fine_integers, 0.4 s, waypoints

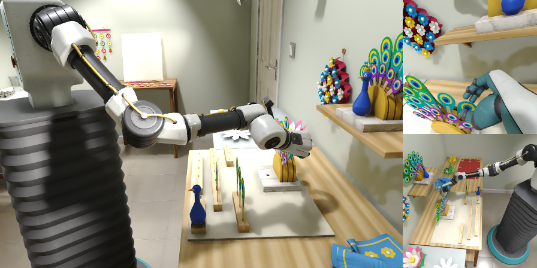R 574 -498 954, 50 56 -65, 79 -61 8, 17, tips 14 30 124, 23 62 125, 6 63 125, -10 42 58, -22 40 53. Base. Camera -150 -1041 1332, 53 77 -35, 82 -57 -4
57367,-49839,95412,-23265,-11909,-11155,1717,1440,3006,12432,2338,6195,12525,573,6251,12516,-988,4155,5832,-2210,4046,5321,0,0,0

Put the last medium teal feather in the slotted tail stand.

54723,-50858,99564,-24236,-12488,-9780,2088,1523,2891,12422,2337,6423,12533,569,6502,12529,-979,4059,6386,-2148,3955,5745,-7,-15,-2
